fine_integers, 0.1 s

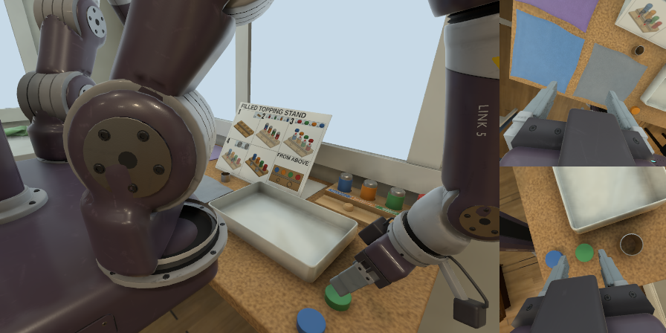R 317 -308 74, 6 49 -87, 99 -14 -1, 58. L 361 432 246, 8 2 -100, 18 -98 0, 94. Base. Camera -31 -401 393, 67 65 -37, 70 -71 2
31671,-30767,7382,-20706,-17949,-5425,5791,36123,43194,24586,-31160,-2787,-1328,9400,0,0,0

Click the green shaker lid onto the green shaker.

31763,-30567,6909,-20715,-17939,-5405,5791,36126,43190,24586,-31165,-2788,-1327,9400,-1,1,2
